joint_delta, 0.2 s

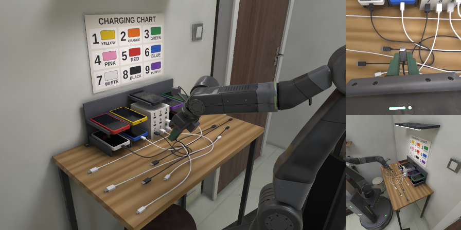R joints 42 -4 107 -9 48 19, 276 -317 952, 28 -41 -87, -83 -55 -1, 15. Torso joints 258. Camera 550 414 1384, -31 -86 -41, -94 34 2

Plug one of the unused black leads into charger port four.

R585511484520502448485
